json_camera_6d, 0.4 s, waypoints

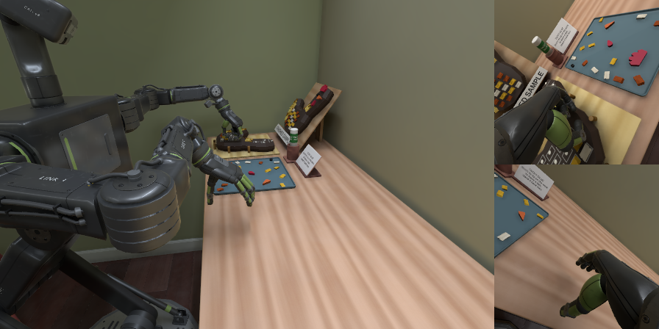R -48 94 708, 3 91 41, 100 -6 5, 88, tips 15 -5 124, 21 98 125, 4 98 126, -12 99 122, -28 99 105. L -73 -116 1219, -12 88 47, -92 -27 27, 9, tips 18 -30 106, 18 -64 108, 7 -44 72, -10 -40 63, -22 -40 56. Base. Camera 461, -4 -91 -41
{"right": {"position": [-0.048, 0.094, 0.708], "rotation": [-0.074, -0.406, 0.911, 0.997, -0.060, 0.054], "gripper": 0.088, "thumb": [0.015, -0.005, 0.124], "index": [0.021, 0.098, 0.125], "middle": [0.004, 0.098, 0.126], "ring": [-0.012, 0.099, 0.122], "little": [-0.028, 0.099, 0.105]}, "left": {"position": [-0.073, -0.116, 1.219], "rotation": [-0.367, 0.399, -0.840, -0.922, -0.273, 0.273], "gripper": 0.009, "thumb": [0.018, -0.030, 0.106], "index": [0.018, -0.064, 0.108], "middle": [0.007, -0.044, 0.072], "ring": [-0.010, -0.040, 0.063], "little": [-0.022, -0.040, 0.056]}, "base": [0.000, 0.000, 0.000]}

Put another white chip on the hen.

{"right": {"position": [-0.048, 0.094, 0.708], "rotation": [-0.074, -0.406, 0.911, 0.997, -0.059, 0.054], "gripper": 0.088, "thumb": [0.015, -0.005, 0.124], "index": [0.021, 0.098, 0.125], "middle": [0.004, 0.099, 0.125], "ring": [-0.012, 0.099, 0.122], "little": [-0.028, 0.100, 0.105]}, "left": {"position": [-0.038, -0.088, 1.170], "rotation": [-0.849, 0.236, -0.473, -0.526, -0.477, 0.704], "gripper": 0.009, "thumb": [0.017, -0.030, 0.106], "index": [0.018, -0.064, 0.108], "middle": [0.007, -0.044, 0.074], "ring": [-0.010, -0.040, 0.066], "little": [-0.022, -0.040, 0.058]}, "base": [0.000, 0.000, 0.000]}
